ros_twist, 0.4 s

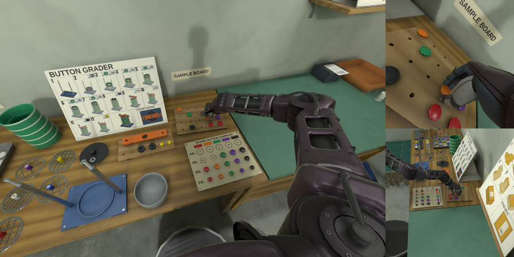R 586 -284 25, 0 0 -100, 99 -13 0, 19, tips 13 22 105, 21 53 106, 5 53 106, -9 34 55, -18 33 50. Base. Head -20 51. Camera 122 -29 583, 59 -21 -78, -34 -94 0

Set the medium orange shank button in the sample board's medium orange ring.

twist: {linear: {x: -0.001, y: -0.001, z: 0.021}, angular: {x: 0.00, y: 0.00, z: 0.00}}
gripper: {position: 0.002}
thumb: {thumb_x: 0.002, thumb_y: 0.022, thumb_z: -0.005}
index: {index_x: 0.000, index_y: -0.012, index_z: -0.004}
middle: {middle_x: 0.000, middle_y: 0.004, middle_z: -0.004}
ring: {ring_x: 0.000, ring_y: 0.000, ring_z: -0.006}
little: {little_x: 0.001, little_y: 0.000, little_z: -0.004}
cmd_vel: {linear: {x: 0.000, y: 0.000}, angular: {z: 0.000}}
head: {pan: 0.00, tilt: 0.00}
